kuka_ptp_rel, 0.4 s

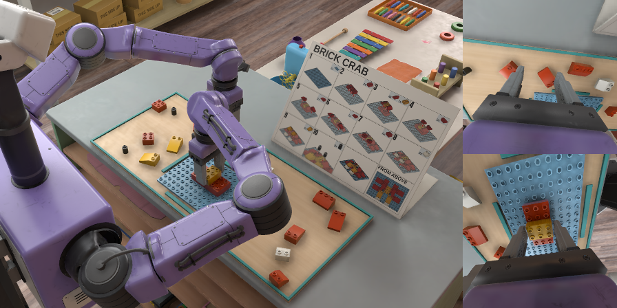R joints 107 23 78 99 -45 -100 8, 460 -20 53, 0 0 -100, -99 -11 0, 54. L joints 115 14 56 64 96 94 13, 609 101 69, 0 0 -100, 3 -100 0, 62. Torso joints 604. Base. Camera -112 -772 1004, 47 55 -68, 76 -65 0

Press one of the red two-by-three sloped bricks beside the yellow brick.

R: PTP_REL {A1 0.86, A2 0.19, A3 1.24, A4 -0.50, A5 2.01, A6 -2.16, A7 0.54}
L: PTP_REL {A1 0.03, A2 0.02, A3 0.01, A4 0.08, A5 -0.01, A6 -0.02, A7 0.06}
